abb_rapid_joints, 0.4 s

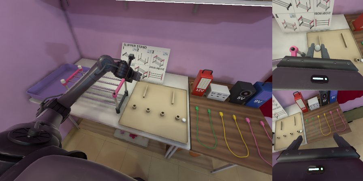R joints 69 117 -47 142 -57 6 -47, 411 -346 344, 67 11 -73, 0 -99 -15, 110. L joints 34 47 -19 103 -65 -45 -88, 629 279 219, 72 -5 -70, -6 -100 0, 22. Torso joints 731. Base. Head 26 45. Camera 127 35 664, 63 31 -71, 44 -90 0
T_ROB_R: MoveAbsJ [68.7,116.7,-46.7,142.4,-56.6,6.4,-47.4], vmax, fine, tool0;
T_ROB_R: g_MoveTo 110.0;
T_ROB_L: MoveAbsJ [33.5,47.2,-19.3,103.0,-64.9,-45.5,-87.9], vmax, fine, tool0;
T_ROB_L: g_MoveTo 22.1;
Set_torso [730.8];
Set_base [0.0,0.0,0.0];
Set_head [26.3,45.4];

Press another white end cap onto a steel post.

T_ROB_R: MoveAbsJ [68.7,116.6,-46.5,142.3,-56.9,6.5,-47.3], vmax, fine, tool0;
T_ROB_L: MoveAbsJ [33.1,54.2,-11.9,99.3,-68.6,-36.7,-90.2], vmax, fine, tool0;
T_ROB_L: g_MoveTo 0.0;
Set_torso [729.9];
Set_base [0.0,0.1,0.0];
